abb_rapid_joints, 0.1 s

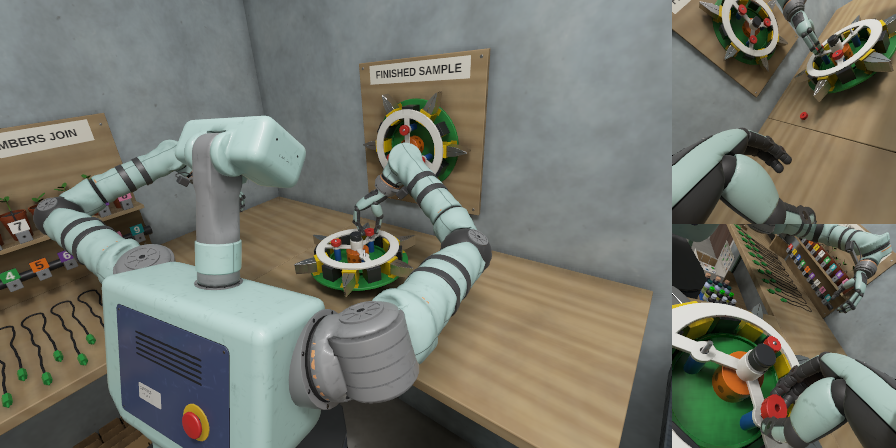R joints 98 36 -42 70 142 -114 -11, 575 -18 959, 0 -1 -100, -28 96 -1, 18, tips 12 22 104, 20 53 106, 5 52 105. L joints 114 117 -78 113 142 -78 10, 468 368 1019, -1 -1 -100, -82 57 0, 49, tips 13 -9 104, 20 -70 105, 5 -70 105. Torso joints 119. Base. Camera -178 -394 1363, 77 49 -41, 49 -87 -11
T_ROB_R: MoveAbsJ [97.7,35.7,-41.7,70.1,142.0,-113.7,-11.4], vmax, fine, tool0;
T_ROB_R: g_MoveTo 17.7;
T_ROB_R: Set_thumb [12.2,22.2,104.3];
T_ROB_R: Set_index [20.0,53.0,105.6];
T_ROB_R: Set_middle [5.1,52.0,105.1];
T_ROB_L: MoveAbsJ [114.3,116.5,-77.6,112.9,142.5,-78.4,10.5], vmax, fine, tool0;
T_ROB_L: g_MoveTo 48.5;
T_ROB_L: Set_thumb [12.8,-8.8,104.3];
T_ROB_L: Set_index [20.0,-69.8,105.5];
T_ROB_L: Set_middle [5.4,-70.0,105.2];
Set_torso [119.5];
Set_base [0.0,0.0,0.0];

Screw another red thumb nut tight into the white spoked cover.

T_ROB_R: MoveAbsJ [97.1,35.7,-41.7,70.7,141.5,-113.2,-11.6], vmax, fine, tool0;
T_ROB_R: g_MoveTo 2.7;
T_ROB_R: Set_thumb [14.0,35.4,100.5];
T_ROB_R: Set_index [18.7,45.6,103.2];
T_ROB_R: Set_middle [4.9,46.0,102.8];
T_ROB_L: g_MoveTo 48.4;
T_ROB_L: Set_thumb [12.7,-8.5,105.2];
T_ROB_L: Set_middle [5.5,-70.0,105.2];
